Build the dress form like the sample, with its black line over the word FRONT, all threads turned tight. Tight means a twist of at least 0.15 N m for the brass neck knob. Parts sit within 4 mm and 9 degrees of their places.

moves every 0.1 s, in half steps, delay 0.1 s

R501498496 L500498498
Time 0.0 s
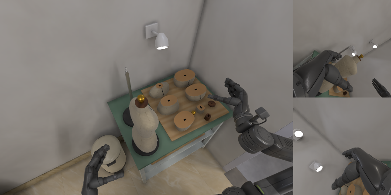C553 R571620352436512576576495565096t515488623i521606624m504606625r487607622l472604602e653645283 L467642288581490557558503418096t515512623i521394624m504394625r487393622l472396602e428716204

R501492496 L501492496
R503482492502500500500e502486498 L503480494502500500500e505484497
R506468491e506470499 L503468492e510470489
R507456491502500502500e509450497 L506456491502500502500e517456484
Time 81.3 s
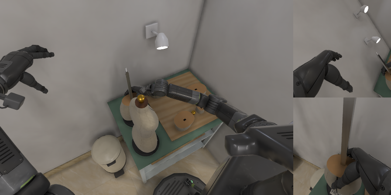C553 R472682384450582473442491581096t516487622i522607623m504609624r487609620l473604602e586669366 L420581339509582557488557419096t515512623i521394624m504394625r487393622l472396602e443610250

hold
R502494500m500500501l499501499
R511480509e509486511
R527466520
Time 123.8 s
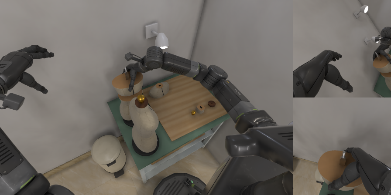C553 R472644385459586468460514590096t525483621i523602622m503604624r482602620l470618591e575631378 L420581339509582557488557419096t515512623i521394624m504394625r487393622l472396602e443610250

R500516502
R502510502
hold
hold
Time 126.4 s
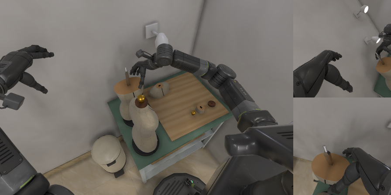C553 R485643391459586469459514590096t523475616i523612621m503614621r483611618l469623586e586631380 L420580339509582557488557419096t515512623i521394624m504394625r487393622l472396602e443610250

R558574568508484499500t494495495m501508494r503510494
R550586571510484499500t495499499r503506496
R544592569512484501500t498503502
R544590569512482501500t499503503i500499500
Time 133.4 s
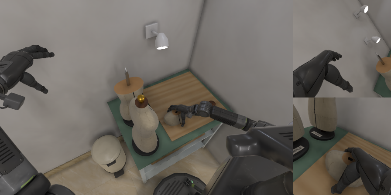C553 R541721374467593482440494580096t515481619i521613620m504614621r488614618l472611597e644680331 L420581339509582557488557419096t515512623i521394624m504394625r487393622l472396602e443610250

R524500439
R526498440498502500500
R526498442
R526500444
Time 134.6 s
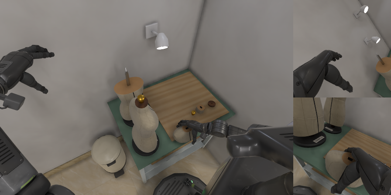C553 R553722348467593483442494581096t515481619i521613620m504614621r488614618l472611597e656677305 L420580339509582557487557419096t515512623i521394624m504394625r487393622l472396602e443610250

hold
hold
hold
R498500500
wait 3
R502504502503500510500t500496498i500506496m500505496r500506496l500505496
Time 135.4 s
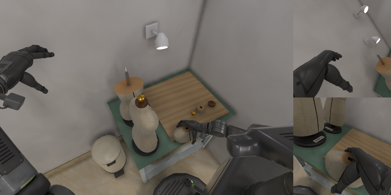C553 R553722348467593483442494581096t515481619i521613620m504614622r488614618l472611597e656677305 L420580339509582557488557419096t515512623i521394624m504394625r487393622l472396602e443610250

R506510506507500520500t500494497
R509512511508500527500t499494497
R509512511508500527500t497497498
R507510510508500525500t500499499
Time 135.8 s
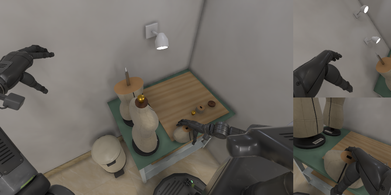C553 R553723349456589486443485581096t515476617i521618616m504618618r488619614l472616594e659674302 L420580339509582557488557419096t515512623i521394624m504394625r487393622l472396602e443610250

R505510508509500523500m500501500
R504506504
hold
hold
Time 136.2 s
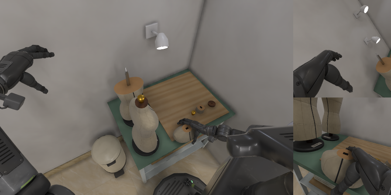C553 R554725351443582491446472580096t515475616i521619616m504619618r488620614l472616593e661671302 L420580339509582557487557419096t515512623i521394624m504394625r487393622l472396602e443610250

hold
R500500500
Ri499499501
hold
Rm500498501r499499501
Rt504501503i500499501m499491505r499489505
R500500500500500502500t504510506m499486503r499486505
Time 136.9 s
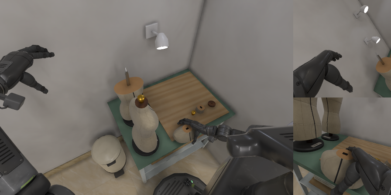C553 R554725351443582491446472580096t515475616i521619616m504619618r488620614l472616593e661671302 L420580339509582557487557419096t515512623i521394624m504394625r487393622l472396602e443610250

Rt499514506m499487503r498486505
Rt495522505m499487502r498486503
Rt492531506m500491503r499486502
Rt488533505m500491503r500486502
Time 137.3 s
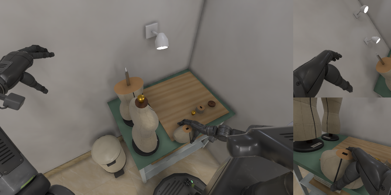C553 R554725351443581490447472580096t516485622i521619616m503604622r486603620l472616594e661671302 L420580339509582557487557419096t515512623i521394624m504394625r487393622l472396602e443610250

Rt489530504m500490502r501486501
R500500500i500497502m500489502r500486501
hold
Rt493531503i499497501
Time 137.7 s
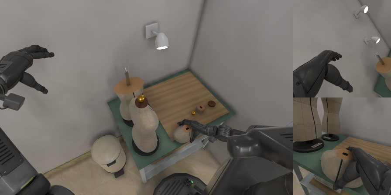C553 R554725351443581490447472580096t510488622i521620616m503604624r485600620l471616593e661671302 L420580339509582557487558419096t515512623i521394624m504394625r487393622l472396602e443610250

Rt493531504
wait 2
R500496502t500530505
R500484502t499530505
R498474500t498530504
R498470498t494530504
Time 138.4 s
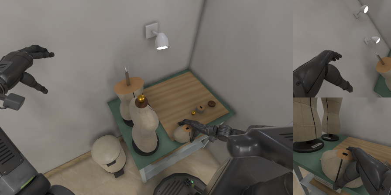C553 R555724351443581490447472580096t511489623i520618616m502604624r484600620l471616593e662670302 L420580339509582557487557419096t515512623i521394624m504394625r487393622l472396602e443610250

R500478498t491530503
R500488500t489530503
hold
hold
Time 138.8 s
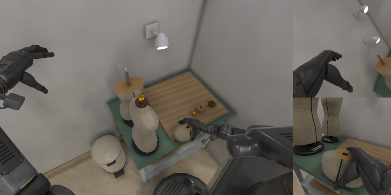C553 R555720351443582490447472580096t509489622i520618616m502604624r484601620l471616593e662669302 L420580339509582557487557419096t515512623i521394624m504394625r487393622l472396602e443610250

R496494502t504529505
R485478515t507529506
R470458532t508528506
R453436549t501528505
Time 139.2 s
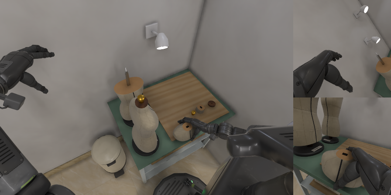C553 R553718352443581490447472580096t512489623i520618617m502604624r484600620l471616593e662670303 L420580339509582557487557419096t515512623i521394624m504394625r487393622l472396602e443610250

R442420558t492527503r501487501
R438408562t483525502
R440404560498500500500t498506500
R442400556t503500501
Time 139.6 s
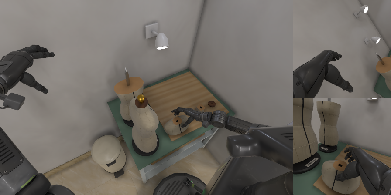C553 R542703364443581490446472580076t507514627i520617617m503593625r485588621l471616594e655675317 L420580339508582557487557419096t515512623i521394624m504394625r487393622l472396602e443610250

R447396551
R451390545500500500500
R453386539
R458380531498500500500
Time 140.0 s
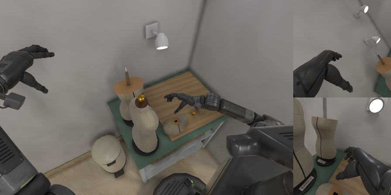C553 R531682375443581489446473580076t510514628i520617617m503593625r485587621l471616594e644674339 L420581339508582557488557419096t515512623i521394624m504394625r487393622l472396602e443610250

R464378524
R471374516
R475372508500502502500
R480368501498502502500
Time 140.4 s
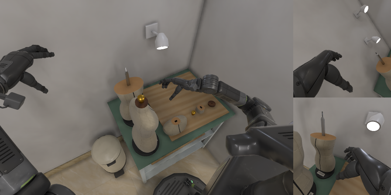C553 R523658381443582488446475580076t510514628i520617617m503593625r485587621l471616594e632665359 L420581339508582557488557419096t515512623i521394624m504394625r487393622l472396602e443610250

R482370497
R480372493498500500500
R477374488
R467378482
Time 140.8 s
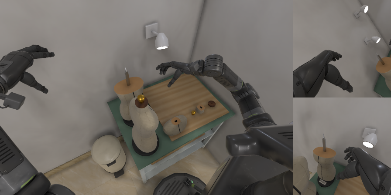C553 R519631381443581487447476581076t510514628i520617617m503593625r485587621l471616594e617652372 L420581339508582557488557419096t515512623i521394624m504394625r487393622l472396602e443610250

R456388475500500502500
R430420463
R408458464
R391488487
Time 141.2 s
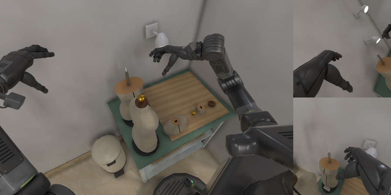C553 R509610376443581486447477582076t510514628i520617617m503593625r485587621l471616594e596639379 L420581339509582557488557419096t515512623i521394624m504394625r487393622l472396602e443610250

R385504515
R388514533
R395516539
R416514535
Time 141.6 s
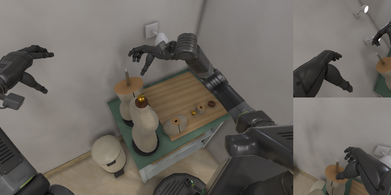C553 R486610377444582486447477581076t510514628i520617617m503593625r485587621l471616594e576637377 L420581339509582557488557419096t515512623i521394624m504394625r487393622l472396602e443610250

R442510524
R471504512
hold
hold
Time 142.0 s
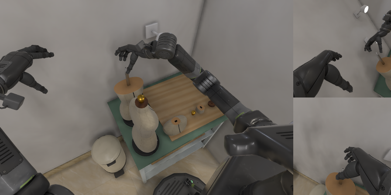C553 R472613383444581486447477581076t510514628i520617617m503593625r485587621l471616594e568636375 L420581339509582557488557419096t515512623i521394624m504394625r487393622l472396602e443610250

hold
R502498500
hold
hold
R504496500
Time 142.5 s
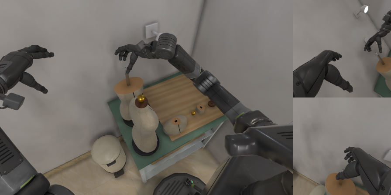C553 R472613383443581487447476582076t510514628i520617617m503593625r485587621l471616594e568636375 L420581339509582557488557419096t515512623i521394624m504394625r487393622l472396602e443610250

hold
hold
hold
R510474497t503481497i501493505m501514499r501519500l500492506
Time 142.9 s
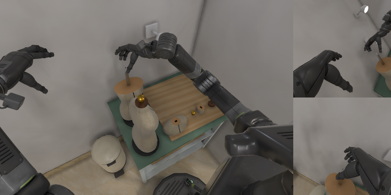C553 R472613383443581487447476582076t510514628i520617617m503593625r485587621l471616594e568636375 L420581339509582557488557419096t515512623i521394624m504394625r487393622l472396602e443610250

R524460496498498502500t505467492i501495504m501520497r500526497l501494505
R557488494493496508500t504468491i501497502m501518496r500523496l501497503
R587536494487496511500t502481494r502511496
R605564495485496511500
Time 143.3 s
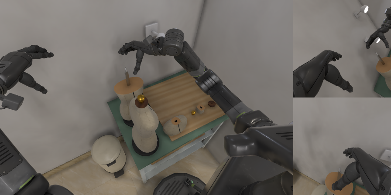C553 R480610382441579483447477581096t515484621i521613620m504612622r486612619l472611598e571636376 L420581339509582557488558419096t515512623i521394624m504394625r487393622l472396602e443610250

R607572495487494511500t500499499
R605578491487494511500e639570483
R601580488488494507500
R595582484490494503500
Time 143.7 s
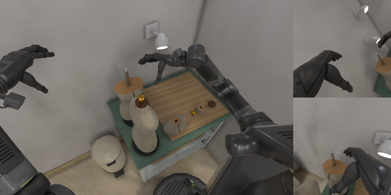C553 R501625381435571474446480582096t515481619i521613620m504613621r488614618l472610598e597652375 L420581339509582557488557419096t515512623i521394624m504394625r487393622l472396602e443610250

R587586482494494502500
R580592479496494496500
R572596477499494490500e600522440
R562600472503494484500e580522441
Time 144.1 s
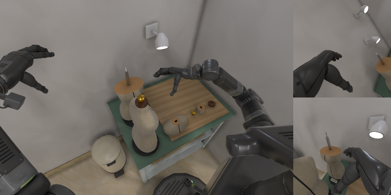C553 R519643377436571469443484580096t515481619i521613620m504613621r488614618l472610598e625660365 L420580339509582557487557419096t515512623i521394624m504394625r487393622l472396602e443610250

R556604470505494480500
R548608465508492476500
R540610465510494475500
R536612462512494473500
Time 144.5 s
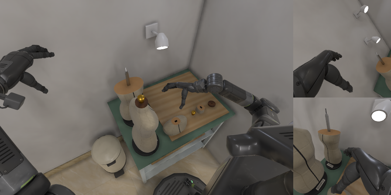C553 R530666371448580470437489577096t515481619i521613620m504613621r488614618l472610598e640664353 L420581339509582557488557419096t515512623i521394624m504394625r487393622l472396602e443610250

R534610466512494475500
R528610472509494479500
R521608477507496484500
R513586487505498490500
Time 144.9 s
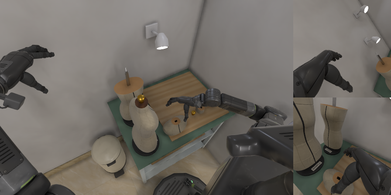C553 R537690365463589474433494574096t515481619i521613620m504613621r488614618l472610598e646667344 L420581339509582557488557419096t515512623i521394624m504394625r487393622l472396602e443610250

R506562494
R500530498
R500510498
hold
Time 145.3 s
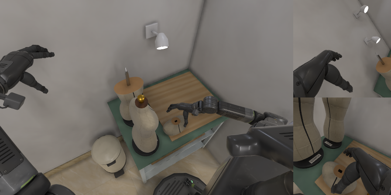C553 R539701364466591475432495573096t515481619i521613620m504613621r488614618l472610598e647671339 L420581339509582557487557419096t515512623i521394624m504394625r487393622l472396602e443610250

hold
hold
hold
R498496498
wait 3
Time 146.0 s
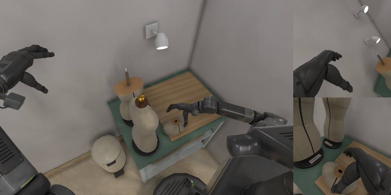C553 R538701364466591475432495573096t515481619i521613620m504613621r488614618l472610598e647671339 L420581339509582557488557419096t515512623i521394624m504394625r487393622l472396602e443610250

R500520498
R500540498
R500554496
R498558498
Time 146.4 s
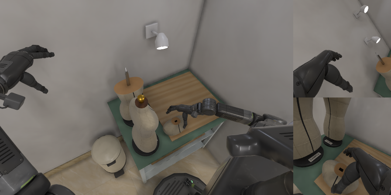C553 R538707364466591475432495573096t515481619i521613620m504613621r488614618l472610598e647673337 L420581339509582557488557419096t515512623i521394624m504394625r487393622l472396602e443610250

R498558498500502500500
R500552498
R500540498
R500528498
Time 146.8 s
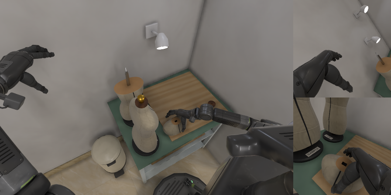C553 R538719364466591475433495574096t515481619i521613620m504613621r488614618l472610598e646677333 L420581339509582557488557419096t515512623i521394624m504394625r487393622l472396602e443610250

R500512498
hold
hold
Rt500502502i500498502m500497502r500497502l500493505
Rt500507504i500492505m500492504r500491504l500492506
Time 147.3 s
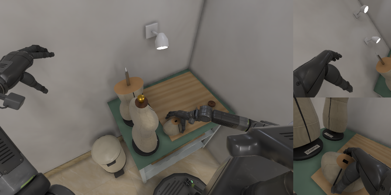C553 R538721364466591475433495574096t515481619i521613620m504613621r488614618l472610598e645678331 L420581339509582557488557419096t515512623i521394624m504394625r487393622l472396602e443610250

Rt500511505i500488505m500488503r500487503
Rt500505501i500495501m500499500r500493502l500498501
Rt500515504i500492503m500497501r500496501l500499501
Rt500501501i500500501m500496501r500498500l500501500
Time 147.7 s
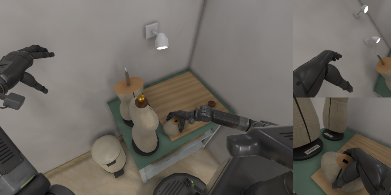C553 R538721364466591475433495574096t515490623i521604624m504606624r488603621l472602603e645678331 L420581339509582557488557419096t515512623i521394624m504394625r487393622l472396602e443610250

Rt500498500i500496501m500498501
Rt500493498i500498500m500499500l500499501
Rt500512502i500491501m500494500
Rt501526504i500486502m500490500
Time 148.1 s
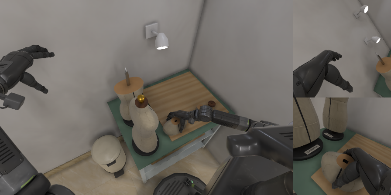C553 R538721364466591475433495574096t515489623i521600625m504603625r488601621l472601604e645678331 L420581339509582557488557419096t515512623i521394624m504394625r487393622l472396602e443610250

Rt500503501i500501500m500499500
hold
R500498500t500499499
hold
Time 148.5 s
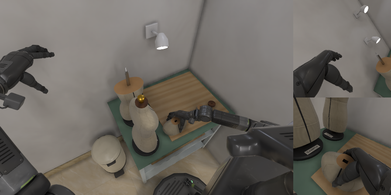C553 R538721364466591475433495574093t515493625i521601625m504601625r488601621l472601604e645678331 L420581339509582557488557419096t515512623i521394624m504394625r487393622l472396602e443610250

R504498498
R519498489500502500500t499500500
R535500478500506500500
R548500471500508500500i500499500m500499500
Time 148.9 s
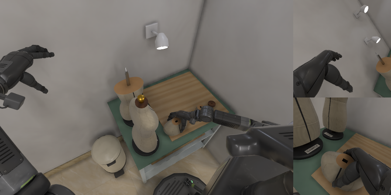C553 R541721363465591475434495575093t515493624i521601625m504601625r488601621l472601604e647677331 L420581339509582557488557419096t515512623i521394624m504394625r487393622l472396602e443610250

R552500469500508500500
R552498469500508500500
R550498471500506500500
R546500473500506500500i500499500
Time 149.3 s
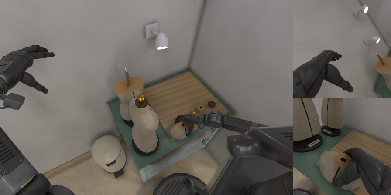C553 R551721357464590478438495579093t515493624i521601625m504601625r488601621l472601604e656673321 L420580339509582557487557419096t515512623i521394624m504394625r487393622l472396602e443610250

R537500478500506500500m500499500
R523500487i499498500
R508498495i499498501
Rt500501500
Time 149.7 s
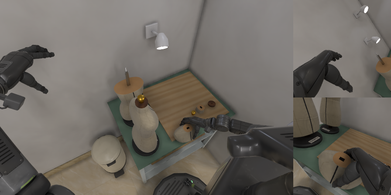C553 R558721354463590479441494581093t515493624i521601625m504601625r488601621l472601604e661669312 L420580339509582557487558419096t515512623i521394624m504394625r487393622l472396602e443610250

hold
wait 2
R498500500
R498502500t500502501i501499500
hold
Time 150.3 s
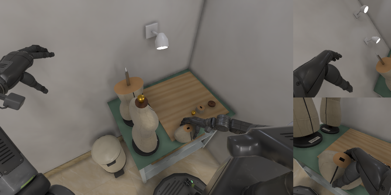C553 R558721354463590479441495580093t515493624i520600626m504600625r488601621l472601604e661668312 L420580339509582557487557419096t515512623i521394624m504394625r487393622l472396602e443610250

hold
hold
Rt500499500i500501500m500503500r500503500l500502499
Rt500493498i500508498m500510499r500509499l500506496
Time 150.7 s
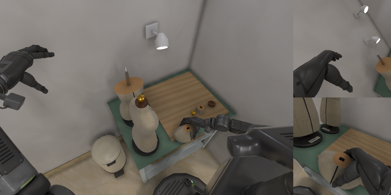C553 R558722354463590479441495580093t515493624i522601625m504600625r488601621l472601604e661669313 L420580339509582557487557419096t515512623i521394624m504394625r487393622l472396602e443610250

Rt500485493i499515493m500515495r500514495l500508495
Rt500483492i499513493m500513494l500511492
Rt499487492i500511493m500510493r500509495
Rt500494496i500508495r500507496
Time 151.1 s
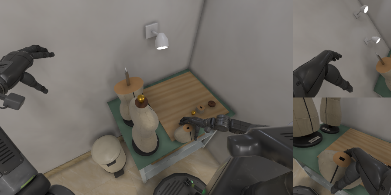C553 R558722354463590479441495580096t515478618i521612622m504615620r488614617l472610598e661669312 L420580339509582557487557419096t515512623i521394624m504394625r487393622l472396602e443610250

Ri501507495m500503498l500504497
Ri500506495l499504497
R498498498502500502500i500506495l499504497
R497504492507502512500i500505496
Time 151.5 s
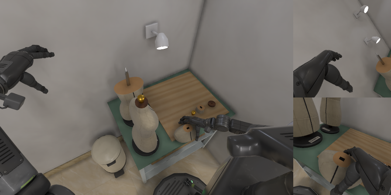C553 R558722354463590479441495580096t515474615i521617619m504619617r488620614l472615594e661669312 L420580339509582557487557419096t515512623i521394624m504394625r487393622l472396602e443610250

R497512486512504525500i501504496l500501499
R497518484516506531500
R497514486516504529500t500501500
R497508492509502519500i500499500
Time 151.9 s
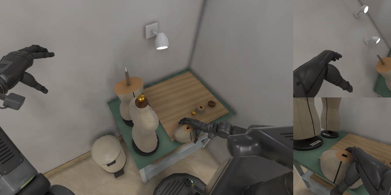C553 R556724351447584488446477581096t515474615i521620616m504619617r488620614l472616593e662670303 L420580339509582557487557419096t515512623i521394624m504394625r487393622l472396602e443610250

R498502498504502506500
Ri499497501
hold
Rt502498501m500495505r499495504
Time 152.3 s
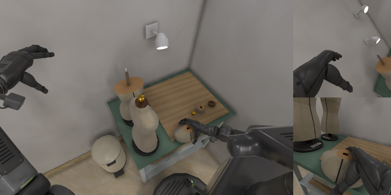C553 R556725351443582491448472580096t515475615i521619616m504619617r488620614l472616593e662670300 L420580339509582557487557419096t515512623i521394624m504394625r487393622l472396602e443610250

Rt504505504m500489504r499486505
Rt505514508m499486504r498486505
Rt496515506m499486503r498486504
Rt493521506m499489503r499486503
